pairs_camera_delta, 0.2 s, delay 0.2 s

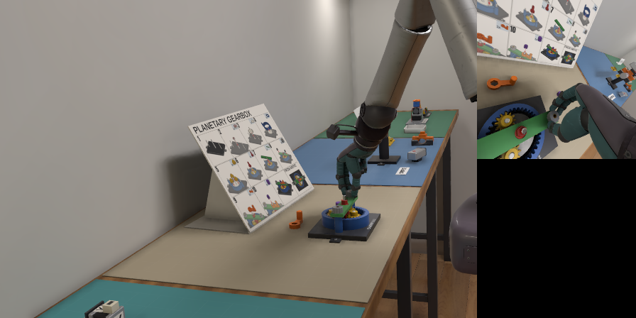R 278 78 1485, 7 98 20, -32 -17 93, 16, tips 15 30 124, 24 62 125, 6 62 125, -10 43 56, -22 42 51. Camera 467, -8 -98 -20

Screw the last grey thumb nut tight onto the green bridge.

position x=-1 y=+0 z=-1 rotation rx=+1.5 ry=+18.8 rz=+3.4 grip=-15 thumb thumb_x=+3 thumb_y=+12 thumb_z=-4 index index_x=-2 index_y=-7 index_z=-2 middle middle_x=+0 middle_y=-5 middle_z=-2 ring ring_x=+0 ring_y=+0 ring_z=+0 little little_x=+1 little_y=-1 little_z=+1
